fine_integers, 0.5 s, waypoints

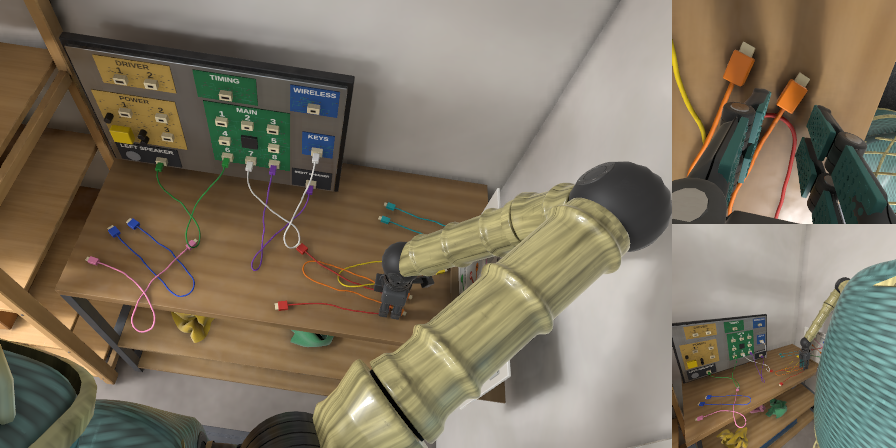R 450 -537 794, -2 -6 -100, -92 39 0, 35. Camera 33 -214 1954, 49 -17 -85, -21 -98 8
44974,-53657,79384,16976,-25765,628,3455

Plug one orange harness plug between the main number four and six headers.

44914,-53429,78252,16980,-25774,614,3454
